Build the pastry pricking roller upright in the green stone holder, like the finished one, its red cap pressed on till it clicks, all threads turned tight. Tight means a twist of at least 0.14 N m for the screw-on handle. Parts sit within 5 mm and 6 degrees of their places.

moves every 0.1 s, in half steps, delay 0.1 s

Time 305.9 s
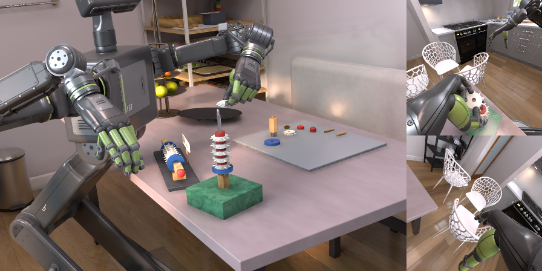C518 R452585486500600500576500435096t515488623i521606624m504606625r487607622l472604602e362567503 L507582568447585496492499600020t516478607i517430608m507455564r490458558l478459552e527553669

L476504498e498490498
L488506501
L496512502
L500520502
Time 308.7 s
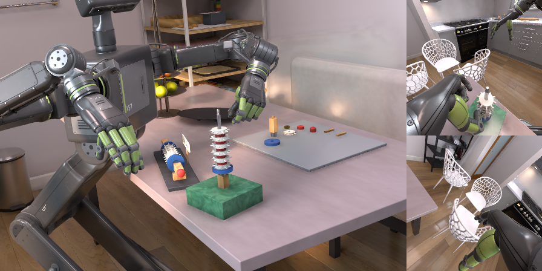C518 R452585486500600500576500435096t515488623i521606624m504606625r487607622l472604602e362566503 L514593570447585495490499599031t515485607i516421608m507457574r490460565l479461559e528560672

L551520609500442494500e468474632
L541522613502436494500i500505500
L535524612504436494500m500500499r500500499
L537524609504436494500t500501500i500501500r501500500
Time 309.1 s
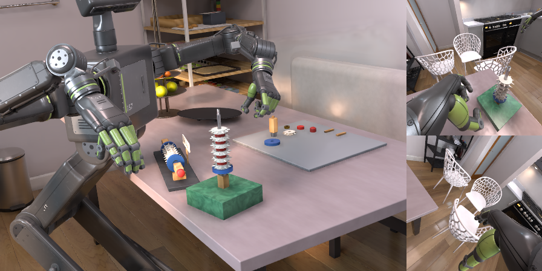C518 R452585486500600500576500436096t515488623i521606624m504606625r487607622l472604602e362566503 L527597591456587476452500588024t516480606i516426608m507457574r490460566l479461559e522556698

L539526609506436494500t500501500i500502499r501500500
L539526609506436496500i500501500m500500501r500500501
L539526609506436496500t500499500i500501500r499500500
L541526609508436499500i500499500e444516559
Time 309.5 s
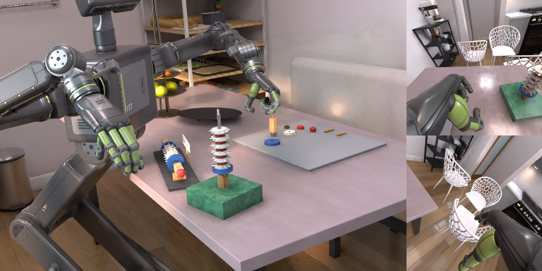C518 R451585486500600500576500435096t515488623i521606624m504606625r487607622l472604602e362566503 L536603613475589462417500556023t516481606i517428607m507457574r491460566l479461559e509556720

L541528607508436499500i500499500
L541528605508436499500
L541528607510434501500
L543526607510434501500
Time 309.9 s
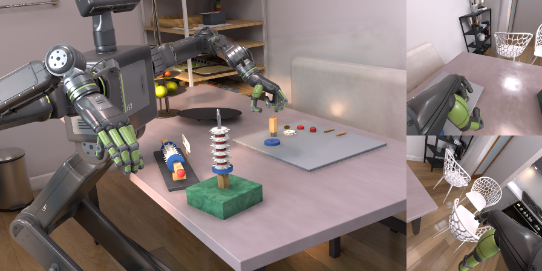C518 R451585486500600500576500435096t515488623i521606624m504606625r487607622l472604602e362566503 L545609636495591459401500512023t516480606i517427607m507457575r490460566l479461559e497561731

L543528605510434501500
L543528605508434503500
L545528605508434505500
L545528605508436505500
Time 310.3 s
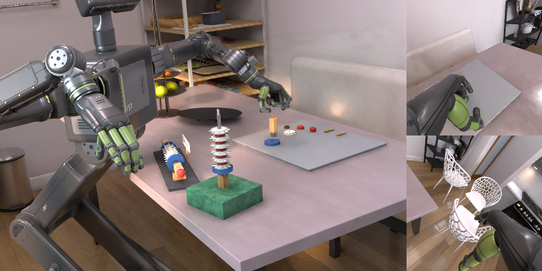C518 R451585486500600500576500435096t515488623i521606624m504606625r487607622l472604602e362566503 L556615661515593467409500459023t516480606i517427607m507457575r490460566l479461559e491564736

L545528605508436505500e509494491
L544530603508434506500
L546532601508434506500
L544538601506434506500
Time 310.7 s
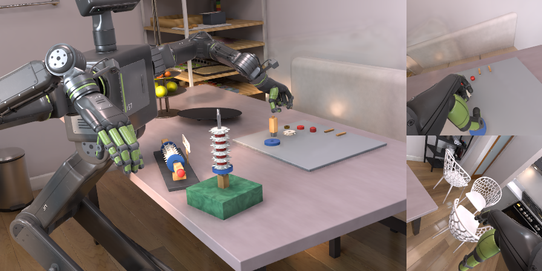C518 R451585486500600500576500435096t515488623i521606624m504606625r487607622l472604602e362566503 L566622684524595480438499422023t516480606i517427607m507457575r490460566l479461559e494564734

L544540599506436506500
L542542595506438506500
L537542587504442506500e540502466
L531540574502452504500e536500468
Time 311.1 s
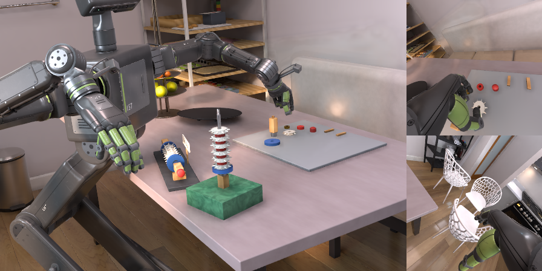C518 R451585486500600500576500435096t515488623i521606624m504606625r487607622l472604602e362566503 L574629703526596493475500403023t516480606i517427607m507457575r490460566l479461559e499565730

L525530556502472502500
L516520539
L509510523
L503504510
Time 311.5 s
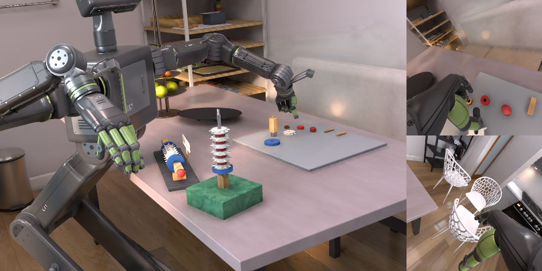C518 R452585486500600500576500436096t515488623i521606624m504606625r487607622l472604602e362566503 L579637716524597500498500400023t516480606i517427607m507457575r490460566l479461559e504565726

L502500502
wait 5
L500498498
hold
hold
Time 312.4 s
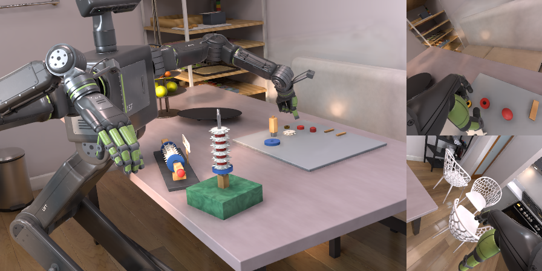C518 R452585486500600500576500435096t515488623i521606624m504606625r487607622l472604602e362566503 L580637717524597500497500400023t516480606i517427607m507457575r490460566l479461559e504566725

hold
L502502498
L506508498
L512522499
L518532499
